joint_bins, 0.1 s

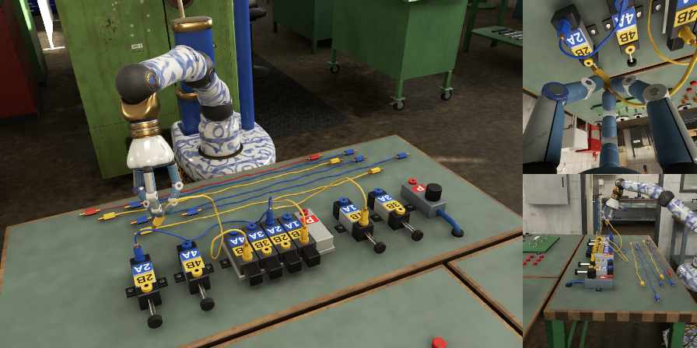R joints 22 46 -23 38 28 80 -77, 651 -300 186, 36 -3 -93, 71 66 25, 9, tips 0 -17 146, 10 4 145, -10 4 145. Torso joints 431. Base. Camera 1383 -368 701, -79 31 -53, 39 92 -3

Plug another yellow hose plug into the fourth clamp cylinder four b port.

128 126 132 139 137 117 137 0 128 128 128 128 128 128 128 128 128 128 128 128 128
